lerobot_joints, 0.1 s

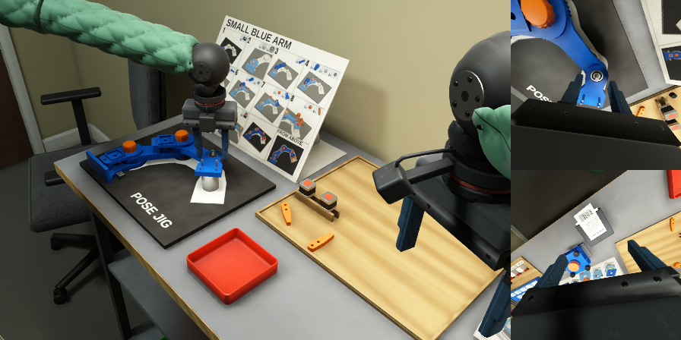R joints 111 71 -86 131 -69 103 -99, 526 -331 299, 0 0 -100, 32 95 0, 110. L joints 110 55 -116 115 96 -77 -81, 697 276 81, -1 0 -100, 66 -75 0, 47. Torso joints 608. Base. Camera 160 -435 663, 56 59 -58, 73 -68 1
{"right_j1.pos": 111.5, "right_j2.pos": 71.4, "right_j3.pos": -86.4, "right_j4.pos": 131.4, "right_j5.pos": -69.1, "right_j6.pos": 103.0, "right_j7.pos": -99.0, "right_grip.pos": 100, "left_j1.pos": 109.6, "left_j2.pos": 54.9, "left_j3.pos": -115.9, "left_j4.pos": 115.3, "left_j5.pos": 96.3, "left_j6.pos": -76.5, "left_j7.pos": -81.3, "left_grip.pos": 42, "t1.pos": 607.9, "forward.pos": 0.0, "left.pos": 0.0, "turn_left.pos": 0.0}

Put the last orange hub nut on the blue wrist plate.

{"right_j1.pos": 111.4, "right_j2.pos": 71.4, "right_j3.pos": -86.4, "right_j4.pos": 131.3, "right_j5.pos": -69.1, "right_j6.pos": 103.0, "right_j7.pos": -99.0, "right_grip.pos": 100, "left_j1.pos": 111.4, "left_j2.pos": 53.0, "left_j3.pos": -115.3, "left_j4.pos": 114.2, "left_j5.pos": 98.7, "left_j6.pos": -77.6, "left_j7.pos": -76.6, "left_grip.pos": 42, "t1.pos": 608.0, "forward.pos": 0.0, "left.pos": 0.0, "turn_left.pos": 0.0}
